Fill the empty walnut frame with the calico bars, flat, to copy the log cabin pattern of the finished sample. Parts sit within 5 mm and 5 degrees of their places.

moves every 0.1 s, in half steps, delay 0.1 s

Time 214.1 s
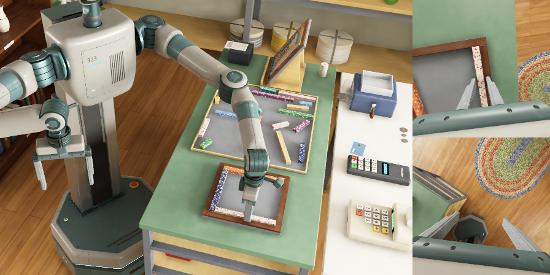C540 R408769511500600500402500478128e325718512 L553826537500600500475500403029e535744620

L505434561500508500500e553456563
L508436589499518502500e569454589
L514446615499530502500
L517458630499538502500
L522472637502544501500
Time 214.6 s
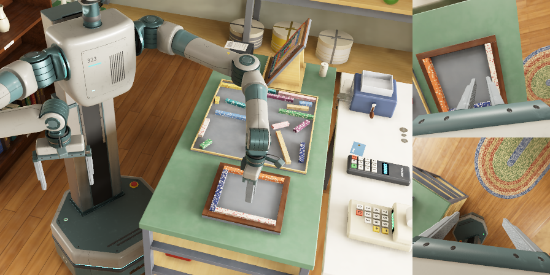C540 R408769512500600500402500478128e325718512 L554814552501600499465500406029e546735634

L529482638502546501500
L533492638502546501500
L539496639501546503500
L545498637501546503500
L548498634502546501500
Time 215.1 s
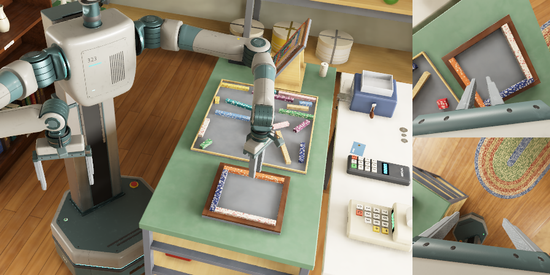C540 R408769512500600500402500478128e325718512 L561811579501600499438500422029e558732661

L552498632502546501500
L557498630502546501500
L562498626502546501500
L567500624502546501500e502494602
L572502619500546500500
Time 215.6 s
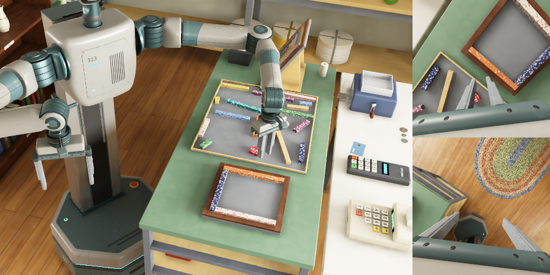C540 R408769512500600500402500478128e325718512 L572811605500600500416500446029e562732687

L575506617500546500500
L579516614500546500500
L579524610500546500500
L576536597500542500500
L567544581501536498500
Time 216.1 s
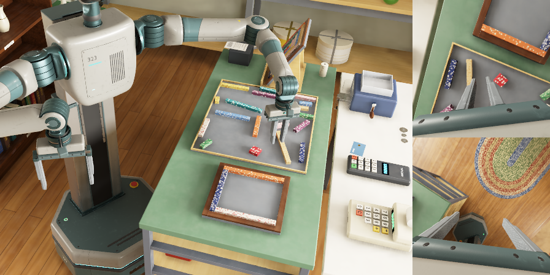C540 R408769512500600500402500478128e325718512 L587814628500600500403499475029e560732707

L549548558501524498500
L530546538
L515532519
hold
L501504503
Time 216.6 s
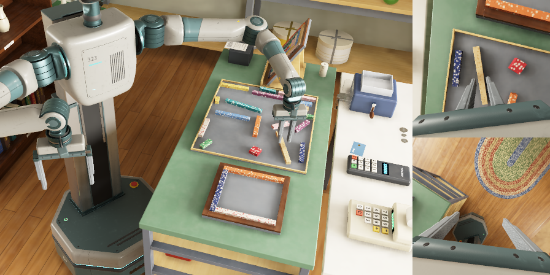C540 R408769512499600500402500478128e325718512 L596823638500600500401500489029e559735713

hold
hold
hold
hold
L496498498
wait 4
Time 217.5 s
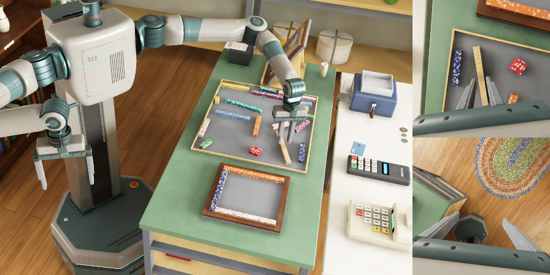C540 R408769512499600500402500478128e325718512 L596824638500600500401500489029e559736713

L497506496
L498514495
L498520495
L498522499
L499522502
L499522502
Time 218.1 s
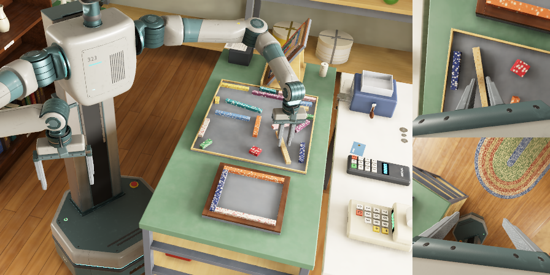C540 R408769512499600500402500478128e325718512 L595827637500600500401500488029e559737711

L499516502
hold
L497502501
hold
L497498501500500500471
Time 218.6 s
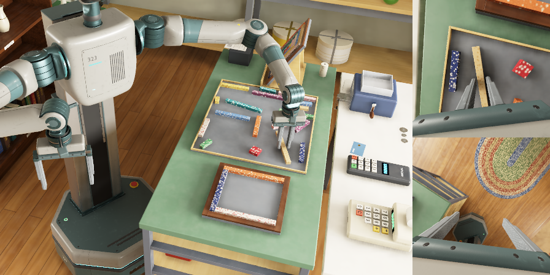C540 R408769512499600500402500478128e325718512 L596830637500600500401500489029e559738711

hold
hold
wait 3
L499482502e502490496
L498464499e502480496
L491442491
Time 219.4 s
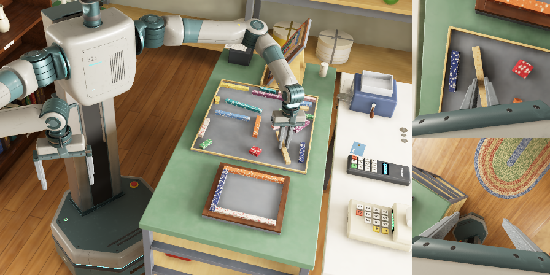C540 R408769512499600500402499478128e325718512 L595830637500600500401500489018e559738711

L480430477
L462428451500504500500
L449430425502508501500
L436442400502514501500
L435454384503518499500
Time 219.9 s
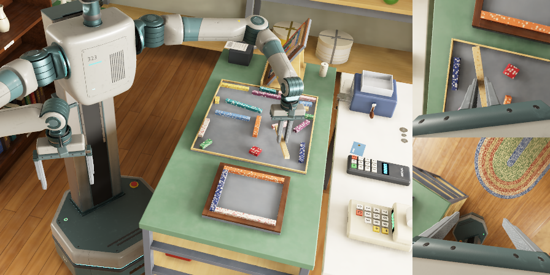C540 R408768512499600500402499478128e325717512 L591817631500600500400500490018e560733709

L438472374503520499500
Re503502499 L445482366503520499500e504494369
L454490362502520501500e497496360
L464496358502520501500
L476500358501520498500
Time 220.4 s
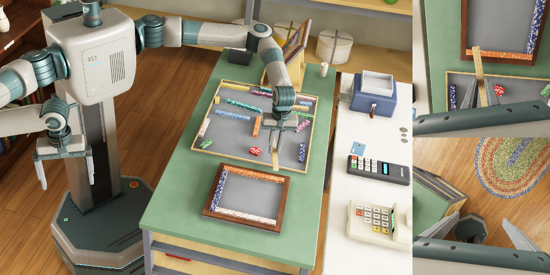C540 R408769512499600500402499478128e325718512 L580811605500600502400500503018e562731686

L486504356501520498500
L496512357501520498500
L506520360501520498500
L515532373501518498500
L518540390501516498500
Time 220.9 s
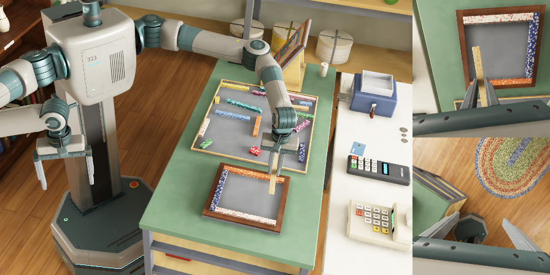C540 R408769512499600500402499478128e325717512 L578813576500600504402499517018e556733655

L516546420
L512546450499506497500
L509532478
hold
hold
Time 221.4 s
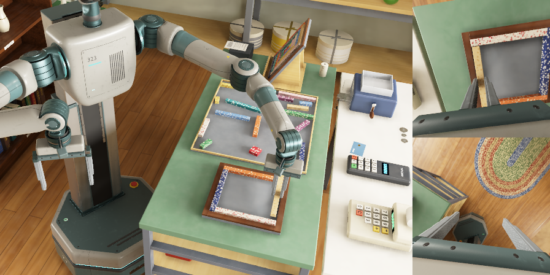C540 R408769511499600500402500478128e324717512 L581822559501600505403499524018e545740633

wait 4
L498498504
L500498504
hold
hold
L497506505
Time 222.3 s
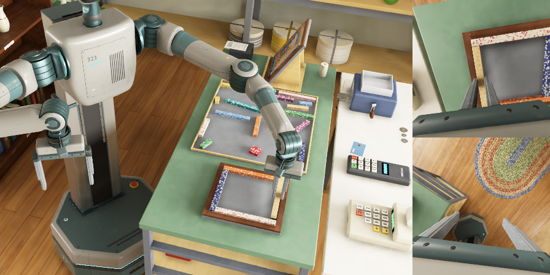C540 R408769512500600500402500478128e324717512 L581823559501600505403500525018e545740633

L497514505
L496516503
L496510498
L496504495498500499500
L496504498497500501500
